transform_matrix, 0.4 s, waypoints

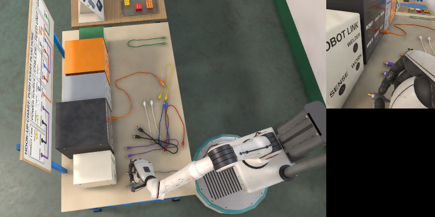R 746 -151 40, 50 -13 -86, -23 -97 1, 0, tips 24 50 155, 26 80 156, 9 62 91, -14 58 82, -31 58 74. Base. Camera 693 146 1683, -15 -35 -93, -94 33 3
matrix: 0.835 -0.235 0.497 0.746 -0.197 -0.972 -0.127 -0.151 0.513 0.008 -0.858 0.040; gripper: 0.000; thumb: 0.024 0.050 0.155; index: 0.026 0.080 0.156; middle: 0.009 0.062 0.091; ring: -0.014 0.058 0.082; little: -0.031 0.058 0.074
base: 0.000 0.000 0.000

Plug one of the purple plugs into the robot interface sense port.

matrix: 0.838 -0.231 0.494 0.745 -0.194 -0.973 -0.125 -0.143 0.509 0.009 -0.860 0.044; thumb: 0.026 0.063 0.149; index: 0.028 0.069 0.150; middle: 0.009 0.064 0.089; ring: -0.014 0.060 0.080; little: -0.031 0.059 0.072
